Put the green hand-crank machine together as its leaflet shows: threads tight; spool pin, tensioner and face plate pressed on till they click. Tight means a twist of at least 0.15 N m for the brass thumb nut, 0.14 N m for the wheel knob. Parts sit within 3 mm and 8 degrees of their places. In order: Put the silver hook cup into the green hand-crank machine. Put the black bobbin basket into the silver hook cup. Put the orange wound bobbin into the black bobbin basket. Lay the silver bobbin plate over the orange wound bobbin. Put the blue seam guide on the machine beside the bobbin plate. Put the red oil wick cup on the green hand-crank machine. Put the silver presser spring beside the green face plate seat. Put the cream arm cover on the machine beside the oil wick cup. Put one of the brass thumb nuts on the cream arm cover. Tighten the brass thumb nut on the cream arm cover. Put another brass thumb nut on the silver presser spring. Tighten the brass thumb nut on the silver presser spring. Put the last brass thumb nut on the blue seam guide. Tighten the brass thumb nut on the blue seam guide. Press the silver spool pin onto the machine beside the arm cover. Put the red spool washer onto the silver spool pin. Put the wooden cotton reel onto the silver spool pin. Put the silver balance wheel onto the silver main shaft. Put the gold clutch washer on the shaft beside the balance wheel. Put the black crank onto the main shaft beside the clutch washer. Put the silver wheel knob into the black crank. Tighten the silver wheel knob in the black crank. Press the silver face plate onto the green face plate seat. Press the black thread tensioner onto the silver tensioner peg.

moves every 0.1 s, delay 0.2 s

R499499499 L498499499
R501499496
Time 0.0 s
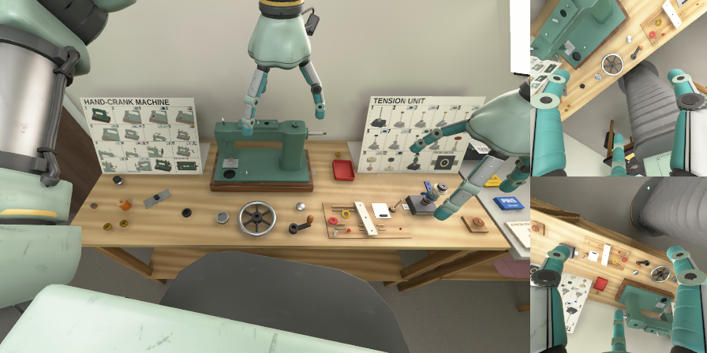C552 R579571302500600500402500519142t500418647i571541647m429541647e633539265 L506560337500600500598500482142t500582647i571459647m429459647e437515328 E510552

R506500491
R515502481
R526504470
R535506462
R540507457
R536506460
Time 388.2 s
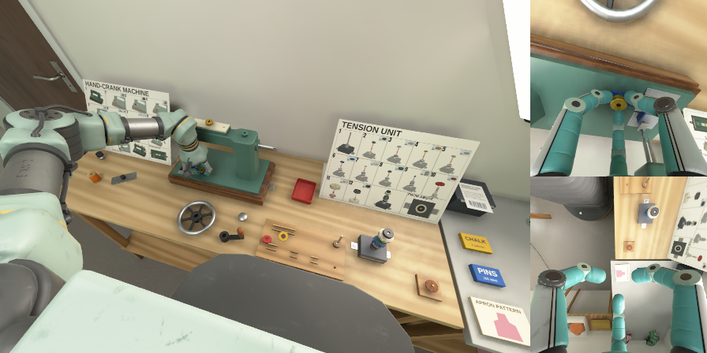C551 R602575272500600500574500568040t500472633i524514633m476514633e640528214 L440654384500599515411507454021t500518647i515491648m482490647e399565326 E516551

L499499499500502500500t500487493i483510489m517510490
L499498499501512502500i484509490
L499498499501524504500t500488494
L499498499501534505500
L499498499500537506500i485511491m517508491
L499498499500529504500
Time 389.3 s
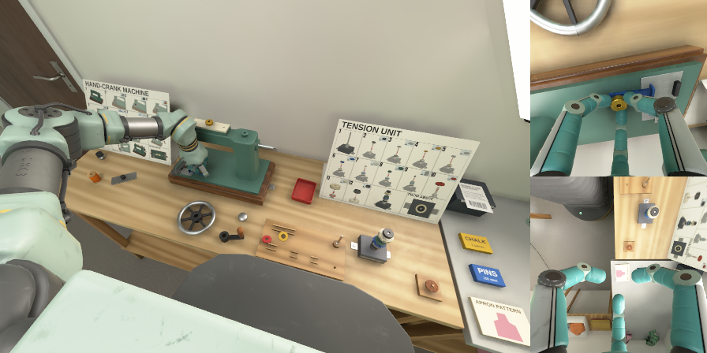C551 R602575272500600500574500568040t500472633i524514633m476514633e640528214 L440654384501599515400502496020t500517646i511486646m481495646e399564326 E516551

hold
Lt500491496i491515493m515503494
Lt500497499i497506498m505500498
Lt500501500i500499500m499500500
Lt500502500i502499500m498498500
Lt500503500i503498500m497498500
Lt500503500i503498500m498498500
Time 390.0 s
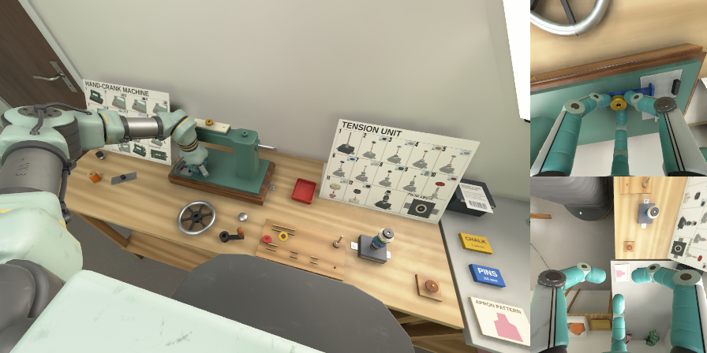C551 R602575272500600500574500568040t500472633i524514633m476514633e640528214 L440654384501599516400501497023t500518647i512485647m480495647e399564326 E516551

hold
Lt500502500i504501500m501497500
Li504503500m501497500
Lt500501500i504504500m501497500
L500498499500501500500t500501500
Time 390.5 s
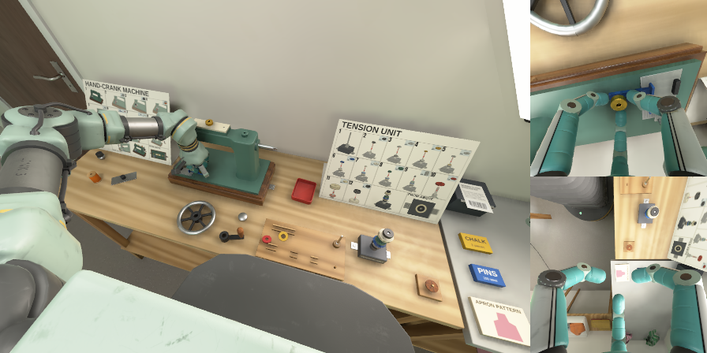C551 R602575272500600500574500568040t500472633i524514633m476514633e640528214 L440654384500599516400501497029t500522647i517485647m479491647e399564326 E516551

L500498499500508501500
L500498499500515502500
L500498499500515502500m500499500
hold
L499498499500505501500
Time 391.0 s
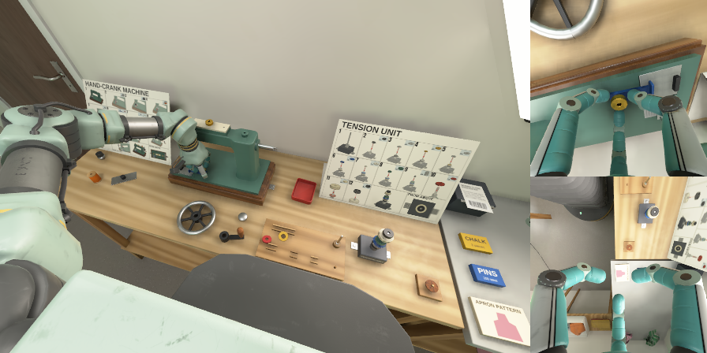C551 R602575272500600500574500568040t500472633i524514633m476514633e640528214 L440654384501599516400500506030t500523647i520488647m479489647e399563326 E516551

hold
hold
Lt500496500i496503500m504502500
Lt500495500m505502500
L500499499t500495500i495503500m505503500
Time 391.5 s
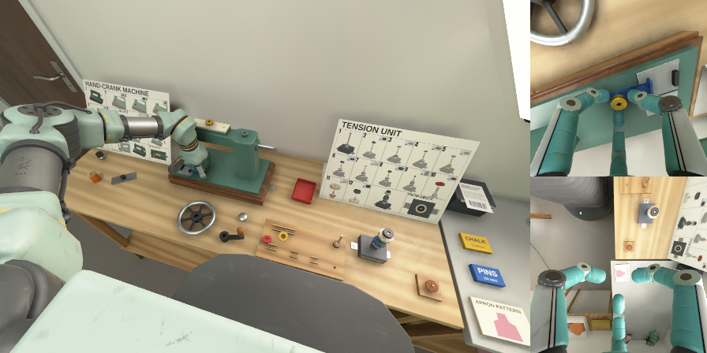C551 R602575272500600500574500568040t500472633i524514633m476514633e640528214 L440653384501599516401499513030t500523647i520488647m479488647e399563326 E516551

Lt500495500i495503500m502501500
Lt500499500i499501499
Lt500495498i493504496m508504496
Lt500490495i487508492m514508492
Lt500487493i482510490m518510490
L500499499500502500500
L500499499500511502500t500488494
L500499499501522504500
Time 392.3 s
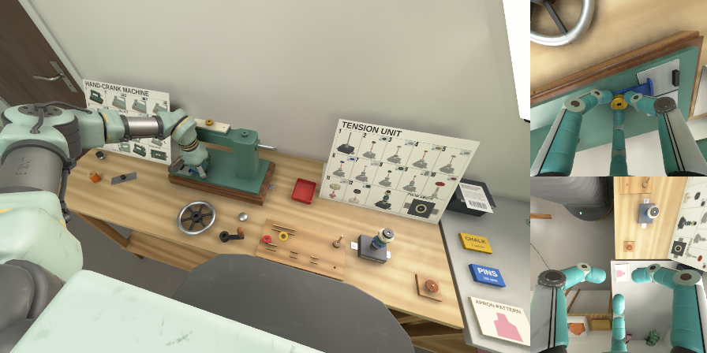C551 R602575272500600500574500568040t500472633i524514633m476514633e640528214 L440654384501599515401499513020t500517646i516491647m483491646e399563326 E516551

L500498499501531505500i483511490
L500498499501534505500
L500498499501527504500i486514490m519506491
Li489513492m521504491
hold
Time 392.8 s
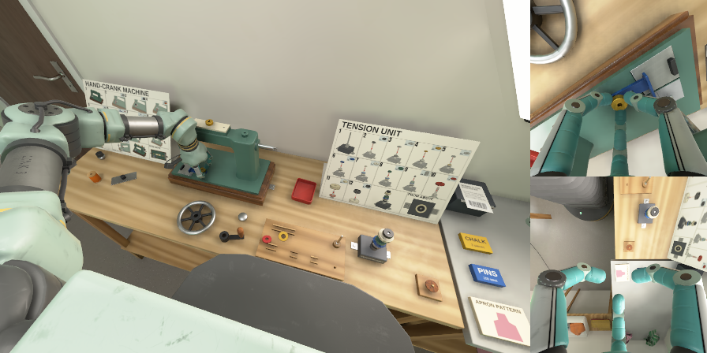C551 R602575272500600500574500568040t500472633i524514633m476514633e640528214 L440654384501599515408495539019t500517646i512489646m481494646e399562327 E516551

Li490514492m522501490
hold
hold
L500498499500504501500i490515492m522502490e505498504
L500498499500507501500e504497503
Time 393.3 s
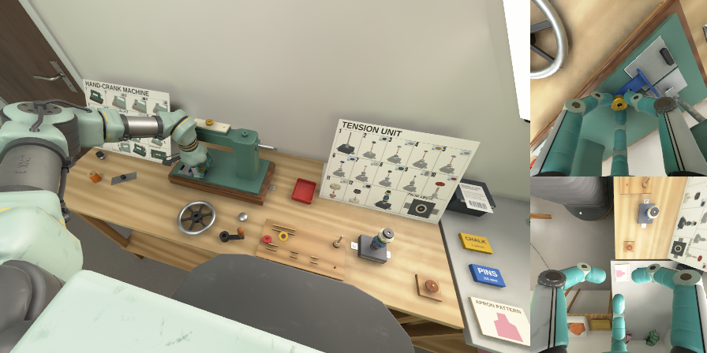C551 R602575272500600500574500568040t500472633i524514633m476514633e640528214 L440654384501599516414492551019t500517646i512490646m482493647e399562327 E516551

L500498499500510502500
L500498499500510502500
L500498499500508501500
hold
hold
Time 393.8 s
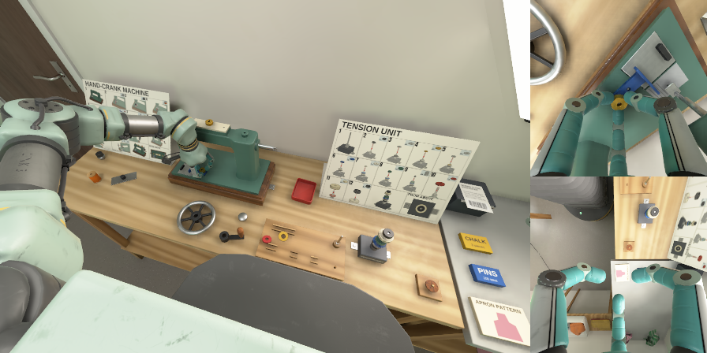C551 R602575272500600500574500568040t500472633i524514633m476514633e640528214 L440654384500599516419491559019t500518646i514492646m484490646e400561327 E516551

hold
hold
L500498499500504501500
L500498499500508501500t499487494m518506491
L500498499501510502500
L500498499501511502500
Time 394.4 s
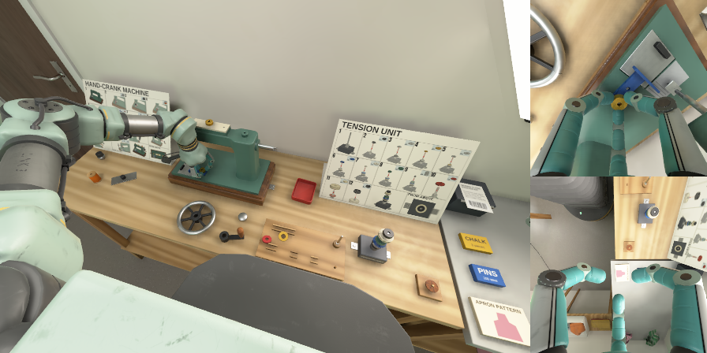C551 R602575272500600500574500568040t500472633i524514633m476514633e640528214 L440654384501599515421491561019t500518646i514492646m484490646e400561327 E516551

hold
L500498499500505501500
hold
hold
Lt499487494i490514492m520504491
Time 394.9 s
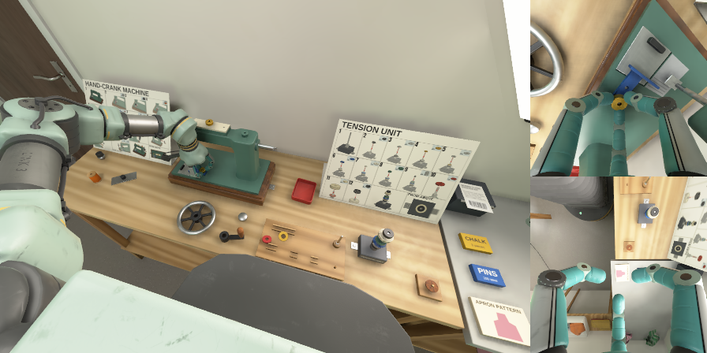C551 R602575272500600500574500568040t500472633i524514633m476514633e640528214 L440654384500599516429489569019t500517646i513491646m483492646e400561327 E516551

hold
Lt499490496i492511495m514504494
Lt500497498i497504498m505501498
Lt500501500i501500500m499500500
Lt500502500i502499500m498498500
Lt500503500i503499500m498498500
Lt500504500i503499500m497497500
Lt500505500i506498500m496497500
Li506498500m497497500
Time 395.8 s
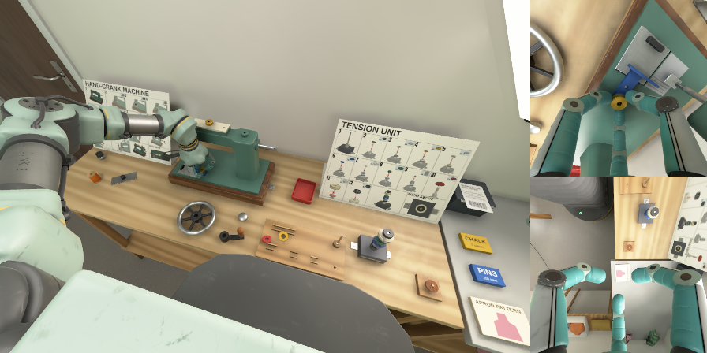C551 R602575272500600500574500568040t500472633i524514633m476514633e640528214 L440653384500599516429489570024t500521647i516489646m481491646e400560327 E516551

hold
Lt500501500
L500499498
L499497497
L499493495t500502500i502499500m498499500
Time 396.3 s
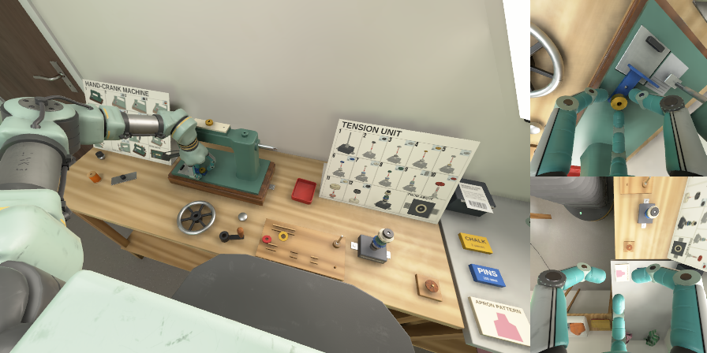C551 R602575272500600500574500568040t500472633i524514633m476514633e640528214 L440653384500599516429489570035t500526647i522487646m477487647e400560327 E516551

L497485491
L496477487m499499500
L495474485
L496475486
L497482490
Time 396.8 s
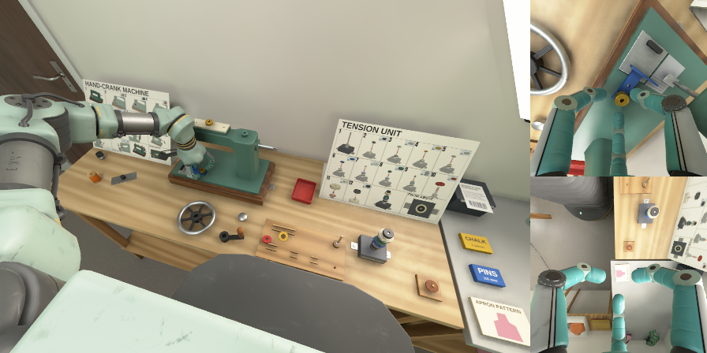C551 R602575272500600500574500568040t500472633i524514633m476514633e640528214 L439649382500599516429489570039t500528647i524486646m476486647e398558326 E516551

hold
hold
hold
hold
hold
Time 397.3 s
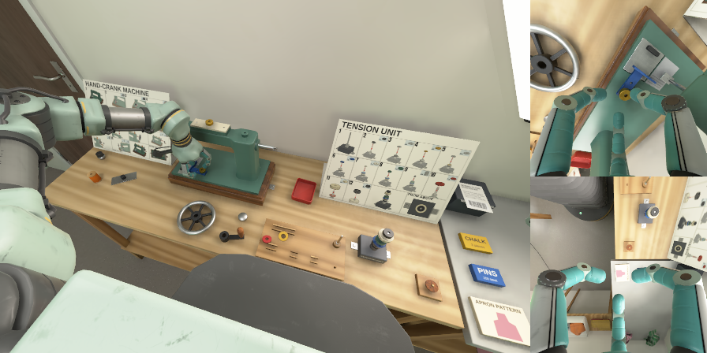C551 R602575272500600500574500568040t500472633i524514633m476514633e640528214 L438644379500599516429489570039t500528647i524486646m476486647e394555324 E516551

hold
L507498494500502500500t500492500i494504500m507504500
L515498489500503500500t500498500i499501500m502501500
L531498480499506501500t500494498i493504498m508504497
L544498471498509501500t500495500i496502500m505503500e518496513
L556498464498511502500t500496501i497502501m503502501e525496517
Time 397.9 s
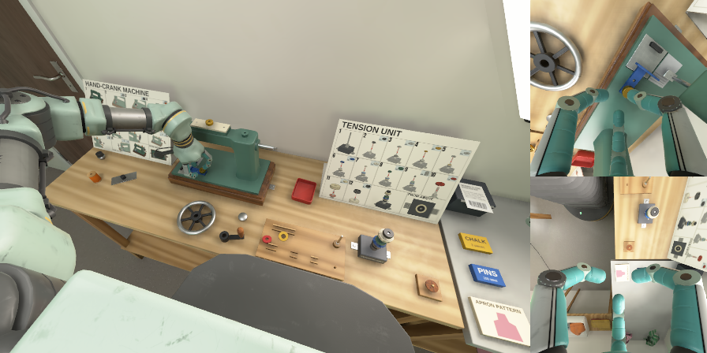C551 R602575272500600500574500568040t500472633i524514633m476514633e640528214 L441644377501599516431489571032t500524647i521488646m479488647e394555324 E516551

L562498460498513502500t500497501i498501501m502501501e531496520
L565497460498513502500t500499500i499501500e537498522
L566497460497513501500t500493497i492505496m508505496e542498523
L567497461497513501500t500499500i498501500m501500500
L567497462497513501500t500497498i496502498m504502498
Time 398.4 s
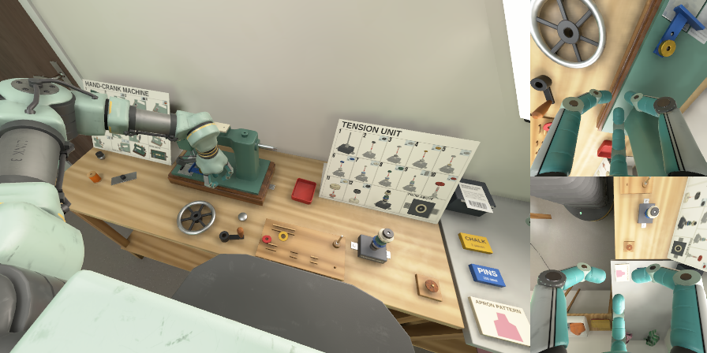C551 R602575272500600500574500568040t500472633i524514633m476514633e639528214 L462644363500599513443489581021t500518647i517490646m485491646e403553330 E516551

L568496462497514501500t500503501i502499502m497498502
L568495463497514501500t500502501
L569495464497513501500
L569495465498513501500e569500514
L570494466498513501500e571499510
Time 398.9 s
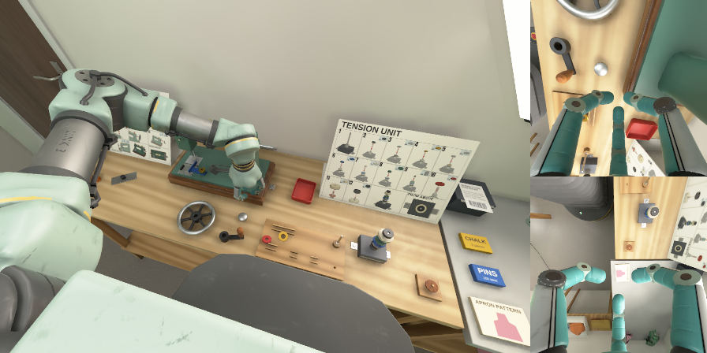C551 R602576272500600500574500568040t500472633i524514633m476514633e639528214 L489643349500600509459492591018t500517646i515491646m486492646e422554338 E516551

L569494467498514501500
L569494468497514501500
L570495468497514500500
L570496468497513500500
L570497468497513500500
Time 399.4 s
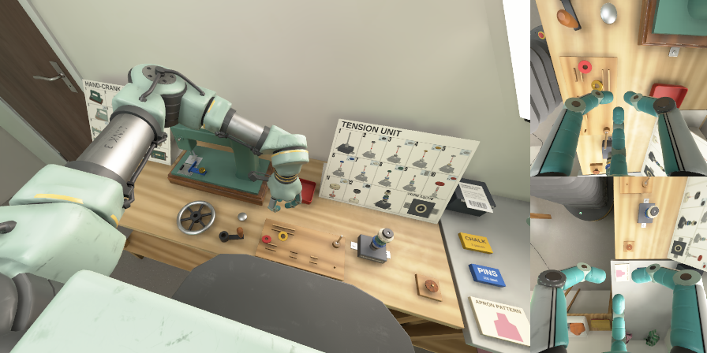C551 R602575272500600500574500568040t500472633i524514633m476514633e639528214 L516641336500600506476494597018t500517646i515491647m485491647e449553341 E516551

L570499468498513500500
L569502469498513500500
L566506470498512500500
L560510472498511500500
L546514478498509499500
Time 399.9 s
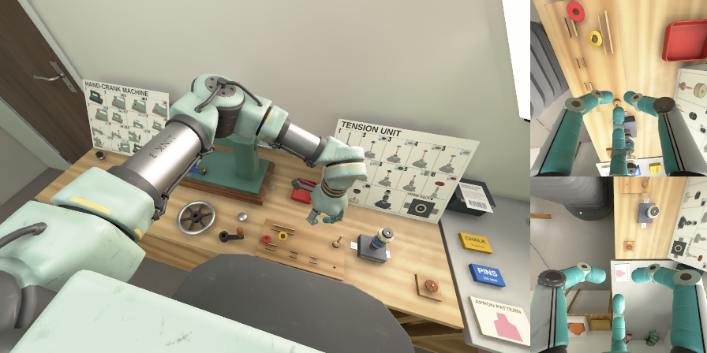C551 R602575272500600500574500568040t500472633i524514633m476514633e639528214 L543641323499600502493498600018t500517646i515491647m485491647e476556336 E516551

L531515485499506499500
L516513492
L506509496
hold
hold
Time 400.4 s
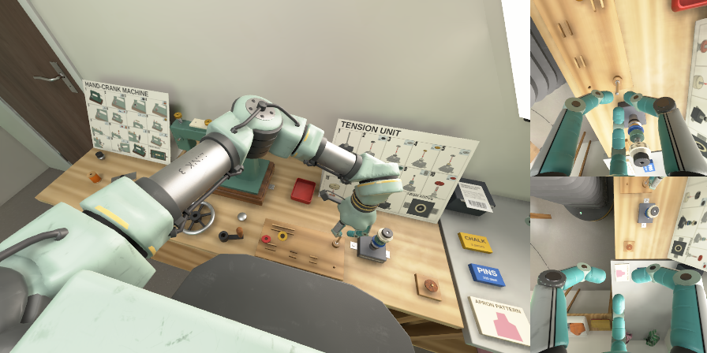C551 R601575272500600500574500568040t500472633i524514633m476514633e638527214 L558646316499600500503500600018t500517646i515491647m485491647e493562328 E516551

hold
hold
hold
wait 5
L498499500
hold
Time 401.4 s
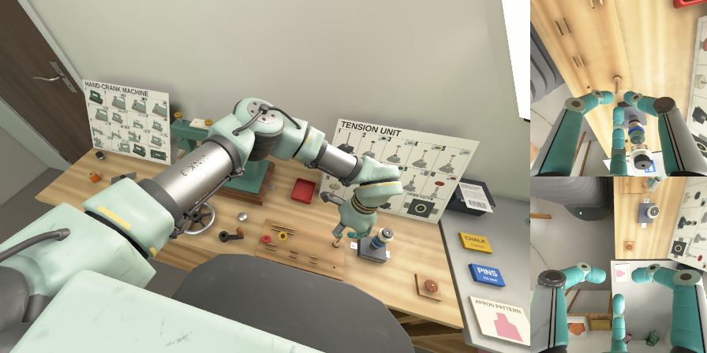C551 R601575272500600500574500568040t500472633i524514633m476514633e639528214 L559647316500600500503500600018t500517646i515491647m485491647e494563328 E516551

hold
L497502499
L497506498
L496515497
L497522497
L497526498
L498526498
L498521499
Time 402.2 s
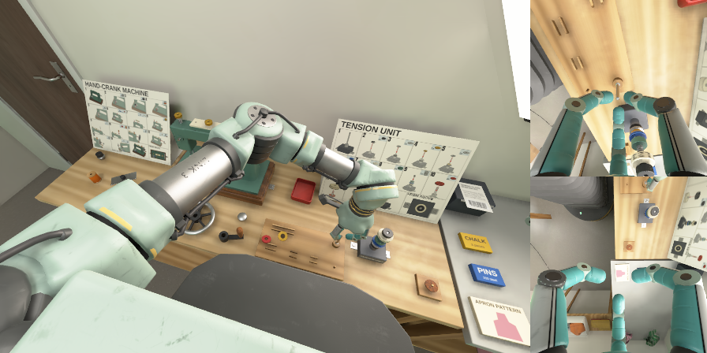C551 R601575272500600500574500568040t500472633i524514633m476514633e639528214 L558651316500600500503500600018t500517646i515491647m485491647e494566327 E516551

L498516499
L498509499
hold
hold
L499499499
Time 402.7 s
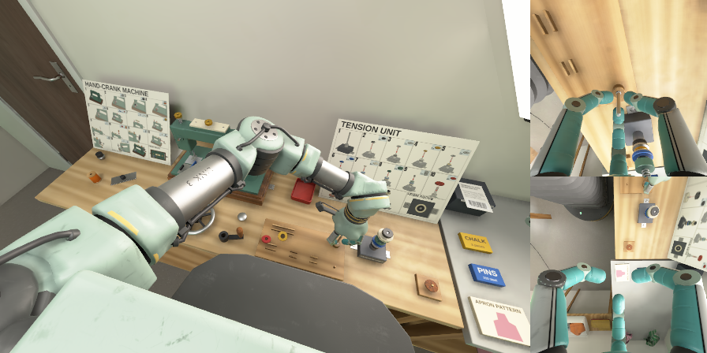C551 R601575272500600500574500568040t500472633i524514633m476514633e639528214 L558660316500600500503500600018t500517646i515491647m485491647e494572326 E516551

Lt500496500i496502500m504502500
Lt500495500m504503500
Lt500495500i495503500m505503500
Lt500495500i495503500m505503500
Lt500495500i495503500m505503500
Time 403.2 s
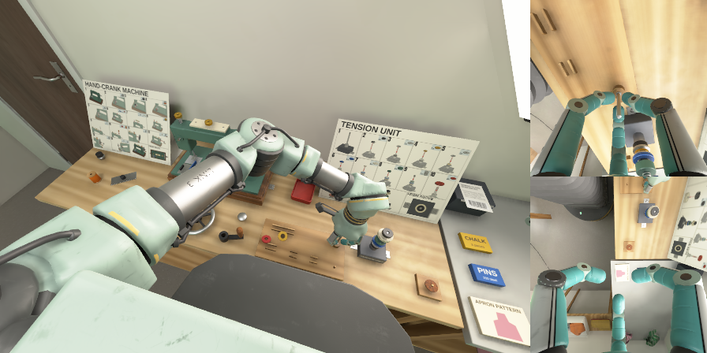C551 R601575272500600500574500568040t500472633i524514633m476514633e639528214 L558660316500600500503500600011t500513647i512493647m488493647e494572326 E516551

Lt500495500i495503500m505503500
Lt500499500i498501499m502501499
Lt500493496i490506493m510506493
Lt500486491i481511486m519511486
Lt500481488i476514481m524514481
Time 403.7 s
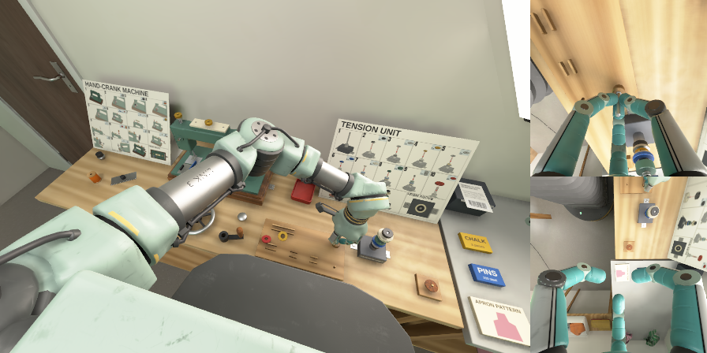C551 R601575272500600500574500568040t500472633i524514633m476514633e639528214 L558660316500600500503500600003t500509647i508495648m492495648e494572326 E516551

Li477513482m523513482
hold
Lt500483489
hold
hold
L499497499
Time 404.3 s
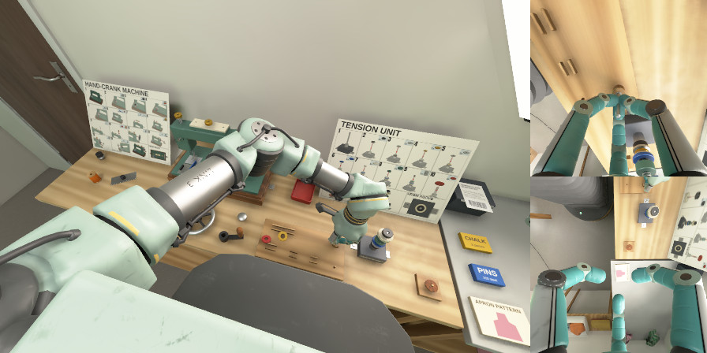C551 R601575272500600500574500568040t500472633i524514633m476514633e639528214 L558660316500600500503500600000t500508646i507496646m493496646e494572326 E516551

L499495500
L498488500
L497481503
L493470510
L488462519
L484456529
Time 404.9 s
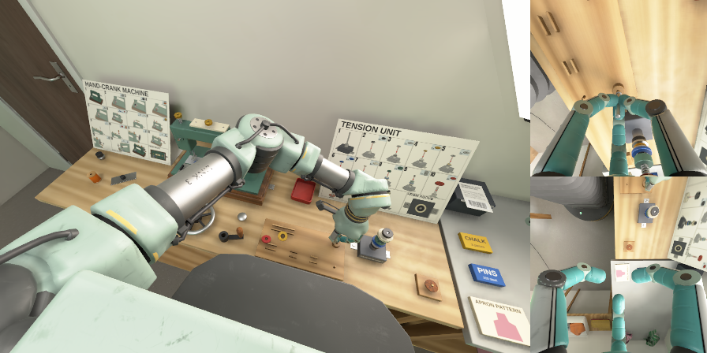C551 R601575272500600500574500568040t500472633i524514633m476514633e639528214 L557657316500600500503500600000t500508646i507496646m493496646e494570326 E516551

L481455533
L483462530
L486472523499500500500
L492483513
hold
